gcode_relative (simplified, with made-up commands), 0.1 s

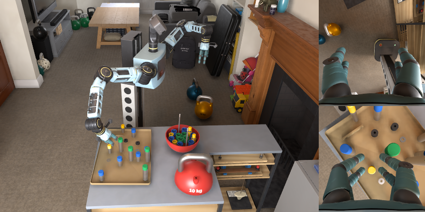R -15 -594 92, 15 48 -87, 96 -29 0, 32, tips 19 -24 131, 19 24 131, -19 24 131, -19 -25 131. L 366 271 306, 0 0 -100, 0 -100 0, 112, tips 19 66 131, 19 -66 131, -19 -66 131, -19 66 131. Base. Camera 601 -1674 1158, -24 80 -56, 95 30 2

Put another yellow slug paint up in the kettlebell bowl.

T1 G91 G1 X-0.4 Y-0.3 Z-3.2 A0.0 B0.0 C0.0 S31.6
